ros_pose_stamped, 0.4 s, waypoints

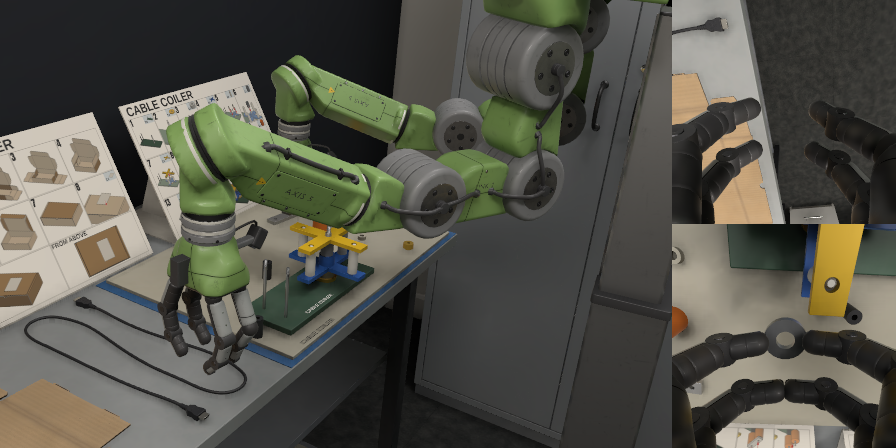R 521 -29 122, 1 0 -100, 7 100 0, 21, tips 18 -17 131, 18 20 131, -18 6 127, -18 -7 127. L 336 565 202, 1 0 -100, -96 28 -1, 35, tips 18 25 147, 18 -25 147, -18 -25 147, -18 25 147. Base. Camera -95 1259 737, 34 -85 -41, -91 -40 7
right_pose: {position: {x: 0.5210, y: -0.0293, z: 0.1218}, orientation: {x: 0.033, y: 0.999, z: 0.001, w: 0.006}}
right_gripper: {position: 0.0210}
right_thumb: {thumb_x: 0.0183, thumb_y: -0.0170, thumb_z: 0.1313}
right_index: {index_x: 0.0184, index_y: 0.0200, index_z: 0.1312}
right_middle: {middle_x: -0.0184, middle_y: 0.0065, middle_z: 0.1273}
right_ring: {ring_x: -0.0184, ring_y: -0.0068, ring_z: 0.1274}
left_pose: {position: {x: 0.3360, y: 0.5653, z: 0.2024}, orientation: {x: -0.598, y: 0.802, z: -0.002, w: 0.002}}
left_gripper: {position: 0.0347}
left_thumb: {thumb_x: 0.0182, thumb_y: 0.0255, thumb_z: 0.1467}
left_index: {index_x: 0.0184, index_y: -0.0253, index_z: 0.1467}
left_middle: {middle_x: -0.0184, middle_y: -0.0248, middle_z: 0.1466}
left_ring: {ring_x: -0.0184, ring_y: 0.0249, ring_z: 0.1465}
base: {forward: 0.0000, left: 0.0000, turn_left: 0.000}

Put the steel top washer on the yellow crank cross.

right_pose: {position: {x: 0.4620, y: 0.0162, z: 0.1482}, orientation: {x: -0.044, y: 0.999, z: -0.001, w: 0.002}}
right_gripper: {position: 0.0063}
right_thumb: {thumb_x: 0.0184, thumb_y: -0.0096, thumb_z: 0.1274}
right_index: {index_x: 0.0184, index_y: 0.0088, index_z: 0.1262}
right_middle: {middle_x: -0.0184, middle_y: 0.0047, middle_z: 0.1269}
right_ring: {ring_x: -0.0184, ring_y: -0.0050, ring_z: 0.1270}
left_pose: {position: {x: 0.3357, y: 0.5651, z: 0.2027}, orientation: {x: -0.597, y: 0.802, z: -0.001, w: 0.003}}
left_gripper: {position: 0.0352}
left_thumb: {thumb_x: 0.0181, thumb_y: 0.0253, thumb_z: 0.1466}
left_index: {index_x: 0.0184, index_y: -0.0248, index_z: 0.1472}
left_middle: {middle_x: -0.0184, middle_y: -0.0242, middle_z: 0.1465}
left_ring: {ring_x: -0.0184, ring_y: 0.0244, ring_z: 0.1467}
base: {forward: -0.0004, left: 0.0000, turn_left: 0.000}
